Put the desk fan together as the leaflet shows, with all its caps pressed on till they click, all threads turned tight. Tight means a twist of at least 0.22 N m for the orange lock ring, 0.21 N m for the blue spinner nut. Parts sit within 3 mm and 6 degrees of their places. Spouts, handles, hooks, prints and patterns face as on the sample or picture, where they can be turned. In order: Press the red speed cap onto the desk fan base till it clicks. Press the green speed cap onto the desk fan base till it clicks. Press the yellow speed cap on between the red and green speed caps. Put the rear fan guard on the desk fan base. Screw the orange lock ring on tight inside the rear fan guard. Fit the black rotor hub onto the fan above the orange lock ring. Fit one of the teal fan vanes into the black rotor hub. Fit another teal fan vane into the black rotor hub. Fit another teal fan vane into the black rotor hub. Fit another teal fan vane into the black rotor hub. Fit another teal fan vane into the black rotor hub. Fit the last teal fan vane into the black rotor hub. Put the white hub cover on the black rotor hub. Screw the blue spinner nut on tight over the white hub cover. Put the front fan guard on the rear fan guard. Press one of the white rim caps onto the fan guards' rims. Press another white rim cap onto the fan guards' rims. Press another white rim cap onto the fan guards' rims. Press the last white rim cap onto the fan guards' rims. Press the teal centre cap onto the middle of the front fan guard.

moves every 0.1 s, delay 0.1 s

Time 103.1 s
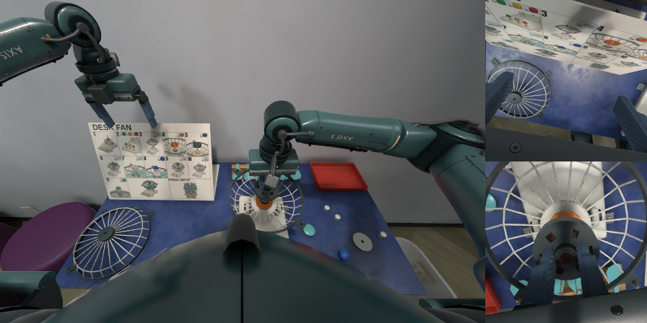C548 R518598313499600500400499497024e592550303 L422566344500600500600500500110e383526282 E500548

R500506500
R500506500
R500505499
R500505500
R500505500
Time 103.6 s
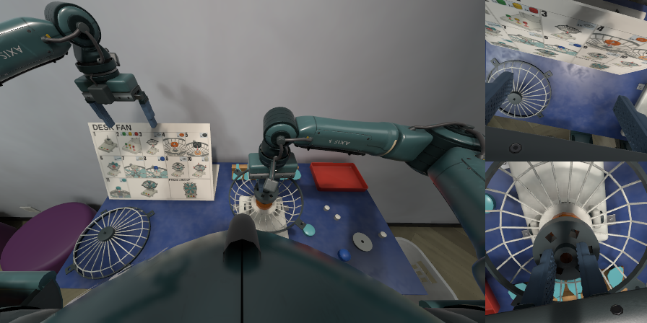C548 R518601313500600500400500497024e592552302 L422566344500600500600500500110e383526282 E500548

R500505500
R500505500
R500506500
R500506500
R500505500
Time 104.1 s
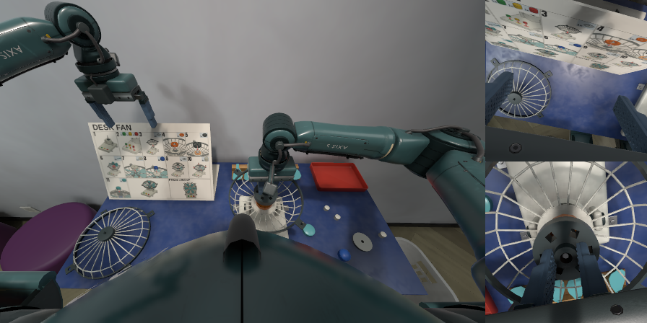C548 R518605313499600500400499497024e592553302 L422566344500600500600500500110e383526282 E500548

R500505500
R500506500
R500506500
R500505500
R500505500
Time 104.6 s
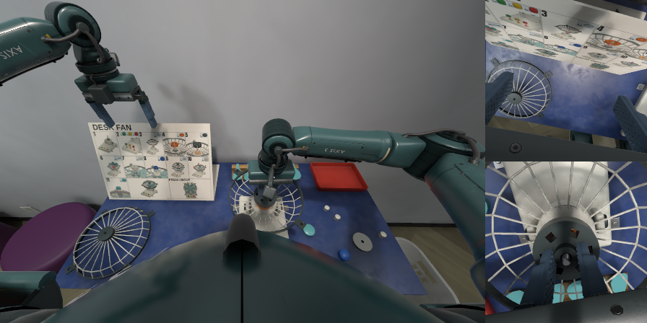C548 R518608313500600500400500497024e592555302 L422566344500600500600500500110e383526282 E500548

R500505500
R500505500
R500505500
R500503500
R500501500
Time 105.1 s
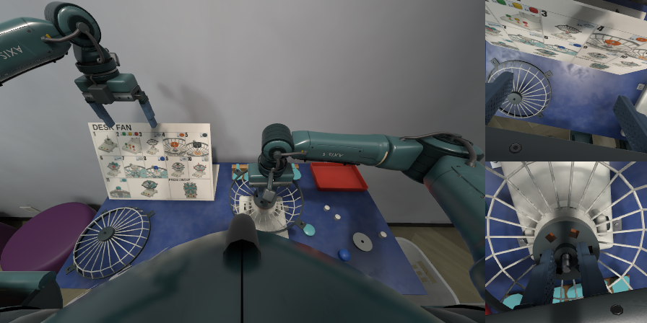C548 R518611313500600500400500497024e592556301 L422566344500600500600500500110e383526282 E500548

hold
hold
R500500500500500500515
hold
hold
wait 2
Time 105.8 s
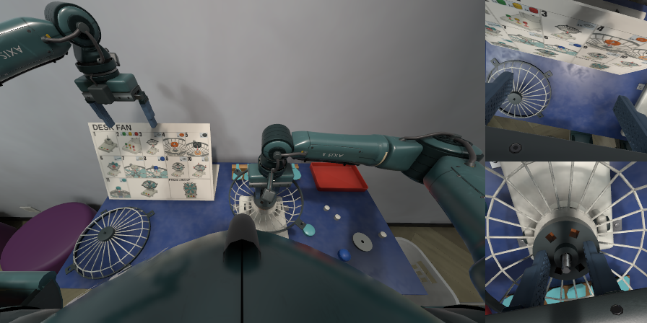C548 R518611313500600500400500497039e592556301 L422566344500600500600500500110e383526282 E500548

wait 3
R500492501
R500479501500499500500
R498471507499491500500
R496469517499478500500
R494475527499465500500
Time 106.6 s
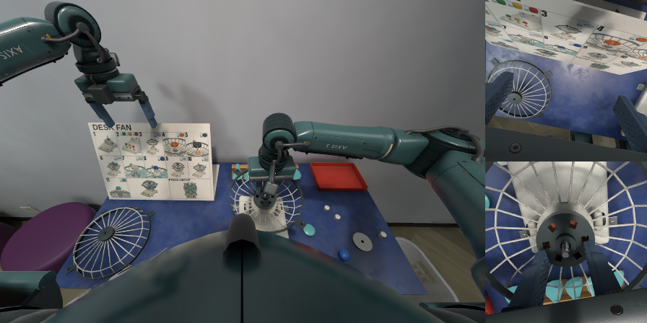C548 R517603315499600500400499491039e592552302 L422566344500600500600500500110e383526282 E500548

R492485535499454500500
R490494539499449499500
R489501540500448499500
R489507539500447500500
R490511537500447500500
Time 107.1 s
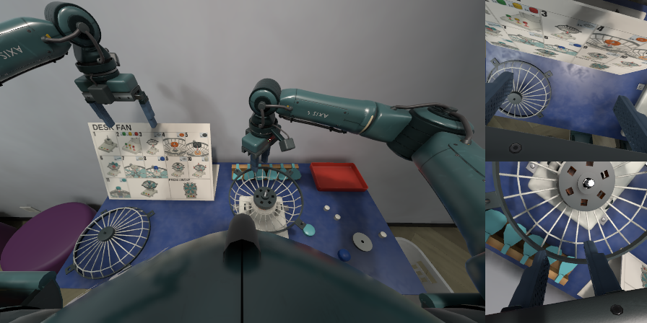C548 R513596333502600498440499420039e582546308 L422566344500600500600500500110e383526282 E500548

R491515535501447500500
R492519533501447500500
R494523531501447500500
R495527528501447500500
R496531525502447500500
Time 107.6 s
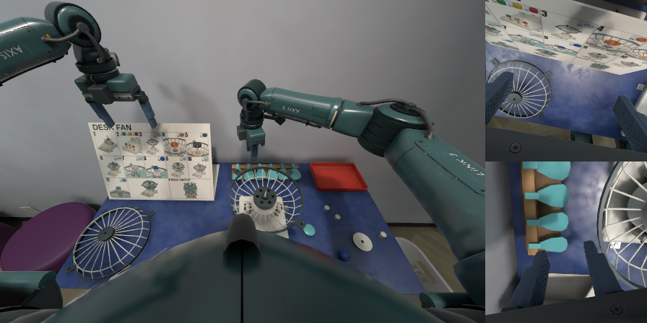C548 R508604352503600500536499407039e569547311 L422566344500600500600500500110e383526282 E500548

R498534523502447500500
R499534520501450500500
R500531517501455500500
R500525514501464500500
R501518510501475500500
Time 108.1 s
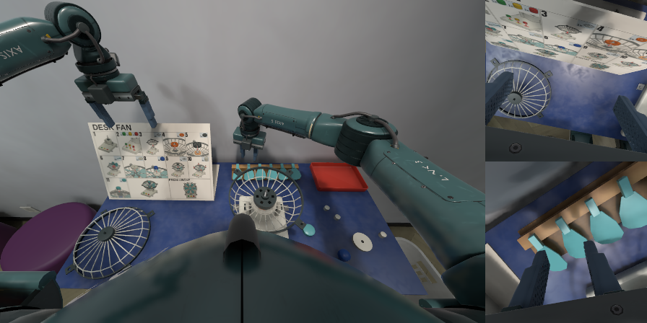C548 R507622364501600504597500475039e560553310 L422566344500600500600500500110e383526282 E500548

R501511506501485500500
hold
hold
hold
R500508499499500501489
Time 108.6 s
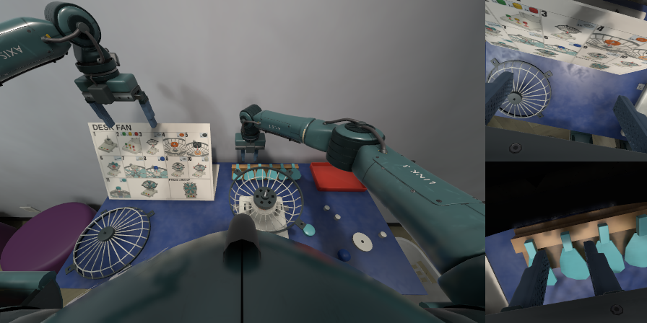C548 R507627367500600505600500500039e557556310 L422566344500600500600500500110e383526282 E500548

R499517498498499501500
R499522497
R500521499499500501500
R500518500
R500513500500500500500
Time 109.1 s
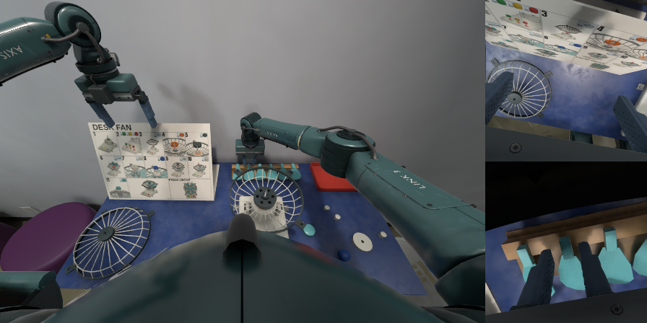C548 R507636366498600503600502501028e554560308 L422566344500600500600500500110e383526282 E500548

R500507499
hold
hold
R500500501500500500472
hold
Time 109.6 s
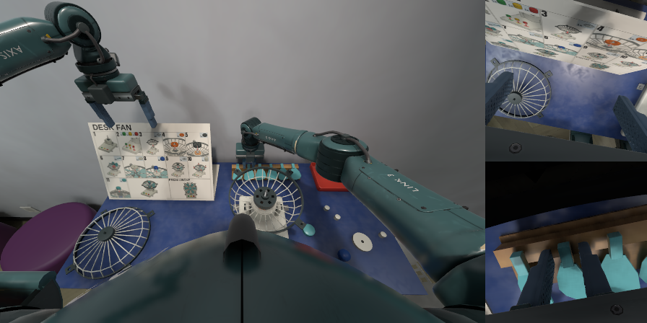C548 R507639366498600503600502501028e552562308 L422566344500600500600500500110e383526282 E500548

hold
hold
hold
hold
R500494499
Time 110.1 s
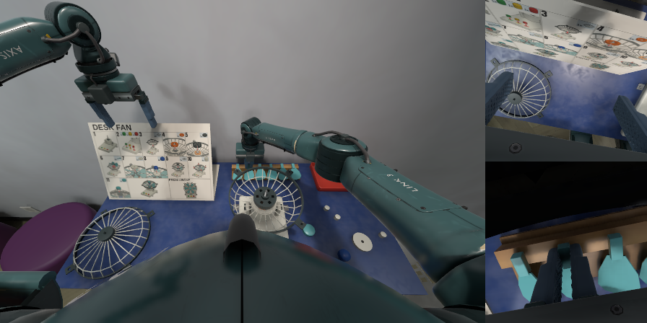C548 R507639366498600503600502501011e552562308 L422566344500600500600500500110e383526282 E500548

R500485498
R501476497500501500500
R501470496500502500500
R499461495499511500500
R498451492498525500500
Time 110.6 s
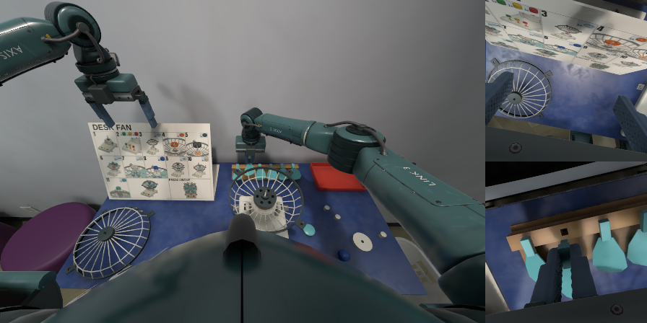C548 R507627365499600503600501497011e558557309 L422566344500600500600500500110e383526282 E500548

R498449488497536500500
R500455484497543501500
R501463480498547501500
R504471476498549501500
R505477472498549501500
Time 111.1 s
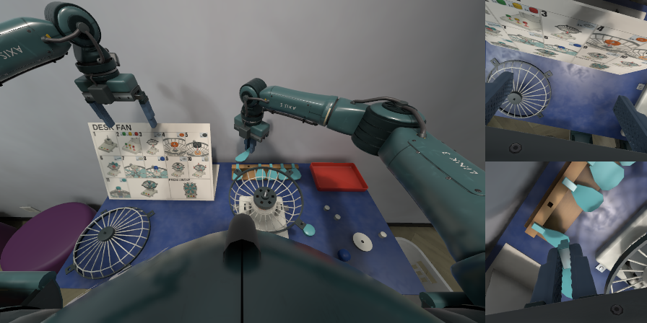C548 R507603356498600501571502429011e567546311 L422566344500600500600500500110e383526282 E500548

R506481471498549501500
R506484469499549502500
R506489468499549502500
R506492467499549502500
R506495466499549502500
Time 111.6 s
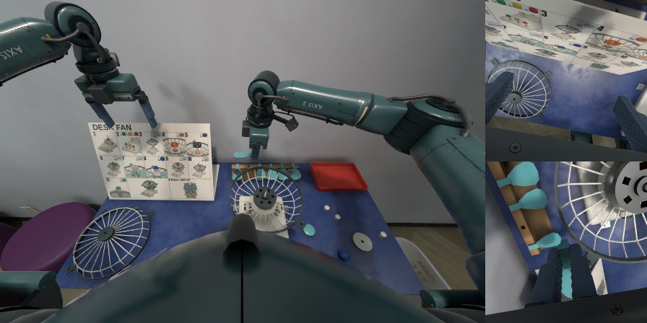C548 R510594339495600502486501401011e581543308 L422566344500600500600500500110e383526282 E500548

R506499466500548502500
R506504468501545501500
R505511473501538501500
R504520479500529501500
R503524488500518501500
